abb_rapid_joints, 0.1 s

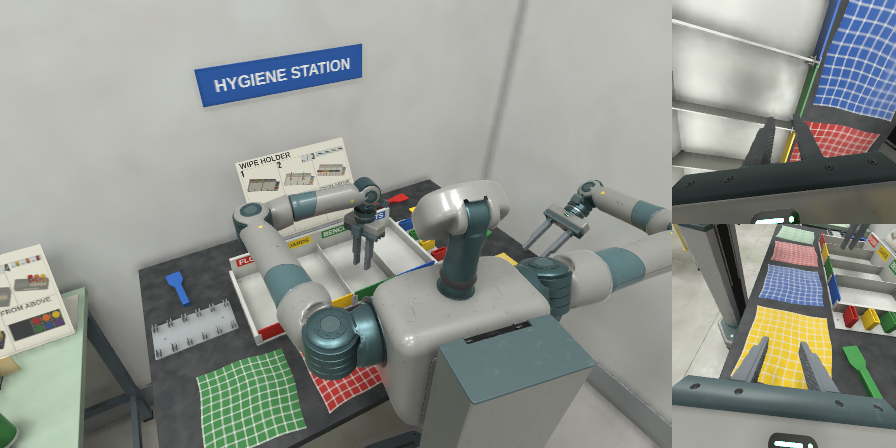R joints 70 93 -81 89 -41 93 -108, 377 -533 121, -13 76 -64, 99 17 0, 54. L joints 92 18 -89 106 -82 96 31, 509 22 119, -10 8 -99, -84 -54 4, 32. Torso joints 665. Base. Camera -376 334 982, 78 -20 -60, -28 -96 -4
T_ROB_R: MoveAbsJ [69.9,93.1,-81.3,89.0,-40.5,93.0,-107.7], vmax, fine, tool0;
T_ROB_R: g_MoveTo 54.2;
T_ROB_L: MoveAbsJ [91.7,17.7,-88.5,105.8,-82.5,96.3,31.1], vmax, fine, tool0;
T_ROB_L: g_MoveTo 32.4;
Set_torso [664.7];
Set_base [0.0,0.0,0.0];

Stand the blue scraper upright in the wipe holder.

T_ROB_R: MoveAbsJ [70.3,93.2,-81.0,89.1,-40.5,93.5,-107.2], vmax, fine, tool0;
T_ROB_L: MoveAbsJ [93.0,24.8,-89.6,107.2,-79.0,98.9,33.8], vmax, fine, tool0;
T_ROB_L: g_MoveTo 37.4;
Set_torso [660.5];
Set_base [0.1,0.0,0.0];
